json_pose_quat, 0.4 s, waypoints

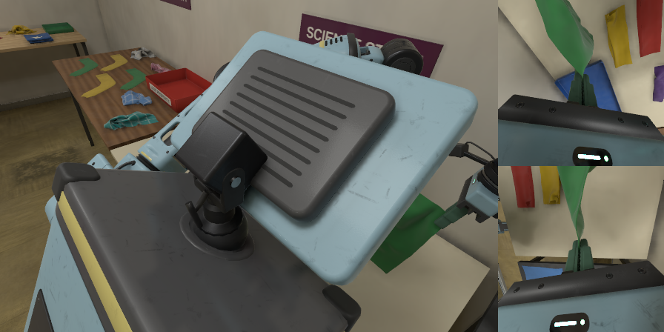R 577 -174 269, -11 27 -96, 99 13 -8, 2. L 580 18 345, 8 -1 -100, -72 69 -7, 2. Base. Camera 0 -194 714, 53 58 -62, 75 -66 2
{"right": {"position": [0.577, -0.174, 0.269], "rotation": [0.132, -0.656, -0.740, -0.065], "gripper": 0.002}, "left": {"position": [0.580, 0.018, 0.345], "rotation": [0.033, -0.395, 0.918, -0.022], "gripper": 0.002}, "base": [0.000, 0.000, 0.000]}

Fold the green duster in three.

{"right": {"position": [0.592, -0.180, 0.277], "rotation": [0.080, -0.685, -0.723, -0.041], "gripper": 0.003}, "left": {"position": [0.597, 0.022, 0.323], "rotation": [0.023, -0.519, 0.854, -0.015], "gripper": 0.003}}
